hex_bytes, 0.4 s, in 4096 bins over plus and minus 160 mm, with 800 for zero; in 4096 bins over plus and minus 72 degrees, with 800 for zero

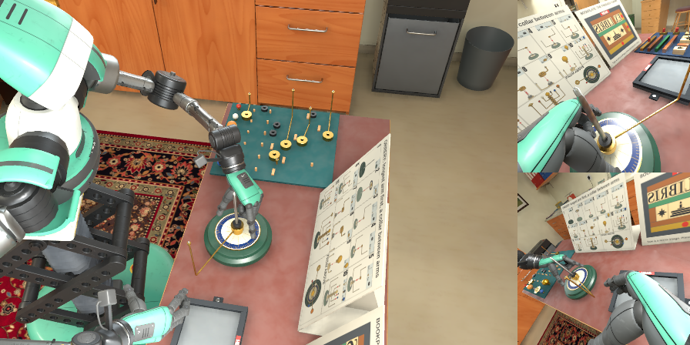R -233 946 519, -14 48 87, 96 27 1, 96, tips 15 -12 123, 21 106 124, 4 106 125, -13 107 122, -28 104 102. L -77 1045 767, -23 93 -28, -76 1 65, 69, tips 18 10 123, 15 -105 124, 6 -43 74, -9 -40 66, -21 -39 60. Base. Camera 1869, -2 74 67, 100 2 0

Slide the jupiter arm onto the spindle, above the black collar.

80080080080080080000080080080080080080080080080080080080080080080079C8037AF80080080061F7F575B8037FC85C808800800800800800800800800800800800800
